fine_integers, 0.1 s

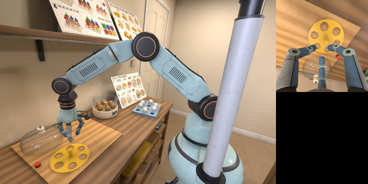R 506 329 124, 1 0 -100, 16 99 0, 36, tips 0 -26 147, 23 13 146, -22 13 146. Base. Camera 21 619 540, 43 -83 -34, -87 -49 8
50557,32924,12383,2489,31265,14,3621,0,-2627,14667,2275,1296,14643,-2242,1287,14621,0,0,0

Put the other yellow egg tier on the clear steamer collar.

49838,34763,10283,2227,31236,123,3638,0,-2648,14672,2310,1305,14653,-2278,1296,14632,3,-19,0
